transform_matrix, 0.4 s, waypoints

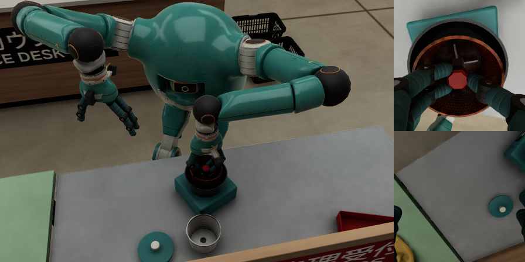R 492 -93 1030, 0 0 -100, 0 100 0, 126, tips 0 -75 146, 12 74 147, -12 74 147. L 440 159 855, 1 0 -100, 62 -79 0, 14, tips 0 16 145, 12 -15 146, -12 -15 146. Base. Camera 1041 297 1696, -65 -18 -74, -26 96 0
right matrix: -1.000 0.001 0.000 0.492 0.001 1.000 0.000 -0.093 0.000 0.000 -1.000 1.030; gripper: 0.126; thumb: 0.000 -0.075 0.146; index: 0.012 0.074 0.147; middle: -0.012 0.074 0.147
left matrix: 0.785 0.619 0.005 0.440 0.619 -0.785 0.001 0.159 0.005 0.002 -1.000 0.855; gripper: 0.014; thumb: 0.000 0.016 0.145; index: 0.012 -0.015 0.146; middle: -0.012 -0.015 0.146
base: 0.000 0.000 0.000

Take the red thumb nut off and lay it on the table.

right matrix: -1.000 0.001 0.000 0.493 0.001 1.000 0.000 -0.092 0.000 0.000 -1.000 1.030
left matrix: 0.031 0.999 0.006 0.442 1.000 -0.031 0.002 0.159 0.002 0.006 -1.000 0.856; gripper: 0.000; thumb: 0.000 0.004 0.140; index: 0.012 -0.005 0.142; middle: -0.012 -0.006 0.143
